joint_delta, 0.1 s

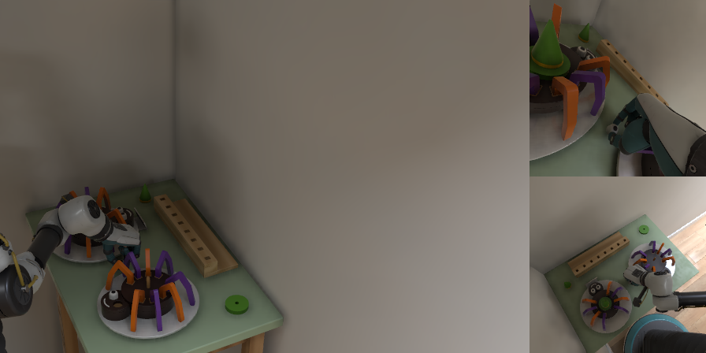R joints -25 18 109 -13 -59 54, 302 -370 24, 0 0 -100, 78 -62 0, 5, tips 15 31 124, 16 60 125, 6 44 72, -10 40 64, -21 39 58. Torso joints 460. Base. Camera -977 -865 1156, 84 10 -54, 16 -98 7

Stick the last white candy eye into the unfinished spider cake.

R490519547514459507495t501508498i501492498m500500497r500500497l501500497 B500500500
